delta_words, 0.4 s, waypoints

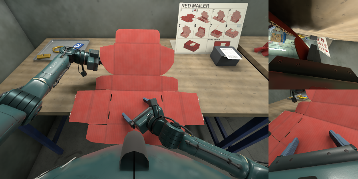R 5 464 312, -51 41 75, 79 -13 61, 106. L -109 389 533, 93 33 16, -16 -1 99, 0. Base. Head 0 48. Camera 1265, 0 74 67, 100 0 0

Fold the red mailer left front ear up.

R right 1 down 11 away 2 tipnear 12 L right 1 down 1 near 8 ccw 1 B500500500 E500500
